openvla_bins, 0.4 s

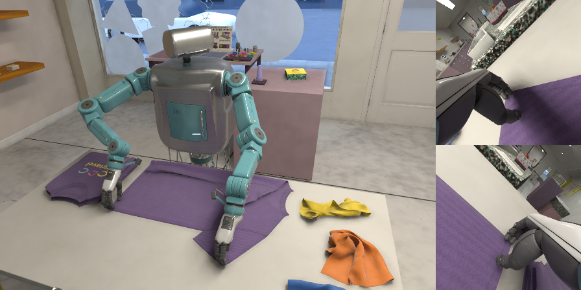R -419 234 1280, 3 89 46, -33 44 -83, 36, tips 15 22 124, 21 72 125, 4 74 125. L 21 355 1023, 3 89 46, 33 -44 83, 37, tips 15 -22 124, 21 -73 125, 4 -74 125. Base. Camera 1618, -4 -88 -48

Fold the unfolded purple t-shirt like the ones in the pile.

129 127 131 128 128 128 0 130 146 122 128 114 123 129 118 127 129 127 130 128 128 128 0 130 107 121 127 144 123 128 139 126 128 128 128
